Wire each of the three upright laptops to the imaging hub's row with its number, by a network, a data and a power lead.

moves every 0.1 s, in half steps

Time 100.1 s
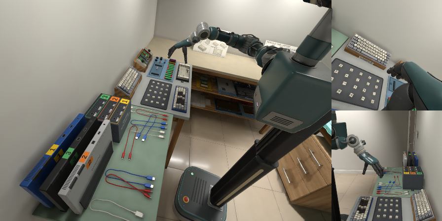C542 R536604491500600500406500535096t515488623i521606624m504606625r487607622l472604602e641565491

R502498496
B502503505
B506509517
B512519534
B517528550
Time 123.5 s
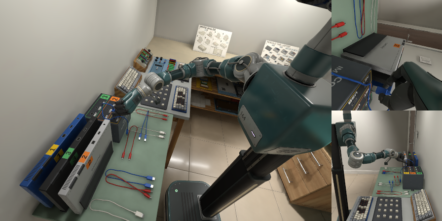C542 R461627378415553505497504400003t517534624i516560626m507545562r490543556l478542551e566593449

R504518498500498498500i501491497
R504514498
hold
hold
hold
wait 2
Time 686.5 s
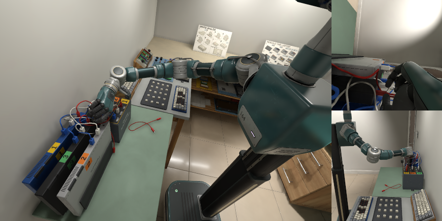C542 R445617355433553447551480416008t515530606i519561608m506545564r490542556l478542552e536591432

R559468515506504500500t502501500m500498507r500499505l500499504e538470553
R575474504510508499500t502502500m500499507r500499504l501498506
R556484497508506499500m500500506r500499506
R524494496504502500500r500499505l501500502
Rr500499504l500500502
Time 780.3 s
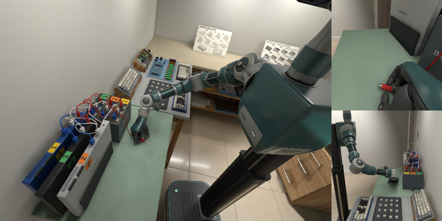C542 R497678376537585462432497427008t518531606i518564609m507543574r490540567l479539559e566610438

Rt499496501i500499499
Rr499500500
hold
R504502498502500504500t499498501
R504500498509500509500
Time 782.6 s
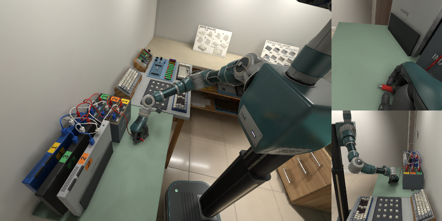C542 R495678377529591470431498428008t517531606i518564608m507544574r490541566l479539559e568608440

hold
Rt499496501i500503500
R500500496
R500498494t499495502
R500498494
R500496496t499497501
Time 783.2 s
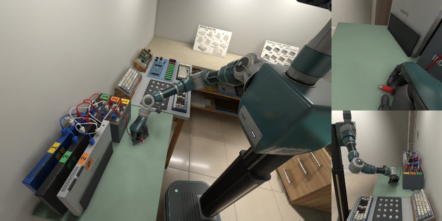C542 R495678377529591470431498428013t517527606i518566608m507544574r490541566l479539559e567608440

R500490498
R498486500t500498500
R496484502t501501500
R496486504
R498490504
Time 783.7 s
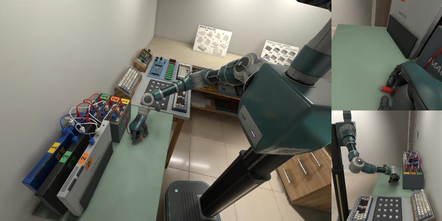C542 R494675378529591470431498427014t517526607i518567608m507544574r490541566l479539559e567607440

hold
R502498498
hold
R502498498502500502500
R502498498509500507500
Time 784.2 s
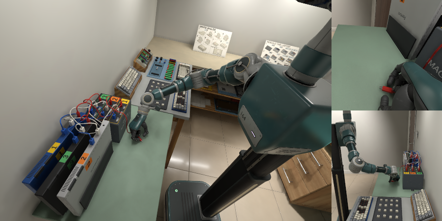C542 R494675378528591470431497428014t517526607i518567608m507544574r490541566l479539559e567607441

R502500498515500513500e501484514
R500502498519502516500
R498502498519502516500
R496504498515502513500
R494506498511500509500
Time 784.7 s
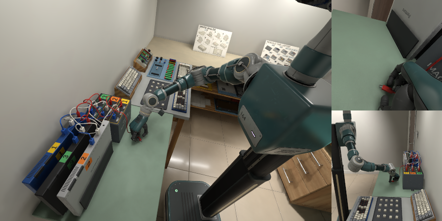C542 R492676379517597484430500428014t517526607i518567608m507544574r490541566l479539559e567603443

R494504498
R496502498502500502500
R498502498
hold
hold
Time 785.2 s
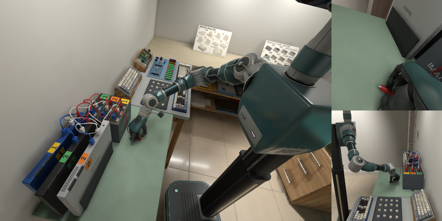C542 R491677379515598486430500428014t517526607i518567608m507544574r490541566l479539559e567604443

hold
R498500500496504496500t500501499i500499500
R496502504493508493500t500505498i500496498m500500498r500500499l500500499
R494506504496506494500t500501500i500499500m499500500r500499500l501500500
R498506502t501504499i501496499m500500499r500500499l500500499
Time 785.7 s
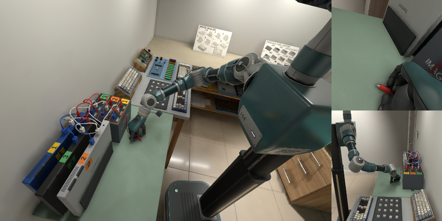C542 R490678379518597482428500431010t517529606i518564607m506544573r490540566l479539559e566605442

R500506500t501500501i500500501m500500501r500500501l500500501
Rt500502499i500498499r500500499l501500500
Rt500499501i500501501r500500501l501500501
R502498498500500500500t500499500
Ri500501501
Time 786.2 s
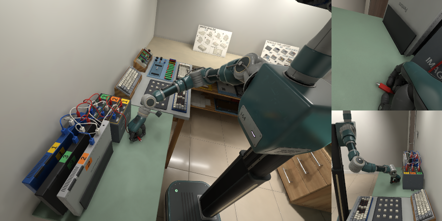C542 R490678380518597482428501431009t518530606i518564608m506544574r490540566l479539560e566605442

hold
R502500498
Rt500502500i500497500
Rt500505500i500495500
Ri500495500
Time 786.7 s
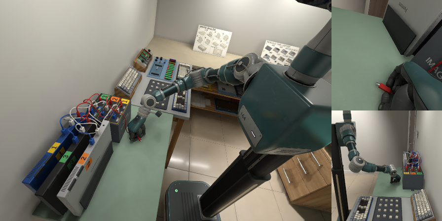C542 R490678380518597482428500431005t518532606i518561608m506544574r490540567l479539560e566605442

Ri501495500
Rt500502500i501495500
Rt500498500i500499500
Rt500501499i500497499m500500499r500500499l500500499
Rt501504498i501495497m500500497r500500497l500500497
